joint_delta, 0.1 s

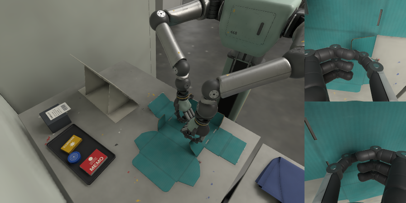R joints 91 24 -117 96 -51 -6 69, 543 -64 814, 14 18 -97, -3 98 18, 0, tips 0 2 141, 23 11 108, 0 12 109, -23 11 108. L joints 93 9 -114 61 -66 16 56, 634 65 862, 0 -8 -100, -1 100 -8, 0, tips 0 -1 145, 23 -11 108, 0 -11 108, -23 -11 108. Torso joints 736. Base. Camera 1096 234 1583, -52 -48 -71, -66 75 -3

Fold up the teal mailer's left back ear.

R485489490482504494496524t500467512i500500500m500501501r500500500 L521541520533492512491500t500500500i500500500m500500500r500500500 T499 B500500500
